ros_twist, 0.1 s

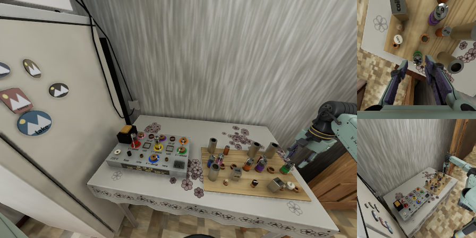R 749 -311 116, 0 0 -100, 75 66 0, 41. Base. Head 24 35. Camera 236 36 567, 75 33 -58, 40 -91 0

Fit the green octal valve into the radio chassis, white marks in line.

twist: {linear: {x: 0.004, y: 0.003, z: -0.060}, angular: {x: 0.00, y: 0.00, z: 0.00}}
gripper: {position: 0.041}
cmd_vel: {linear: {x: 0.000, y: 0.000}, angular: {z: 0.00}}
head: {pan: 0.00, tilt: 0.00}
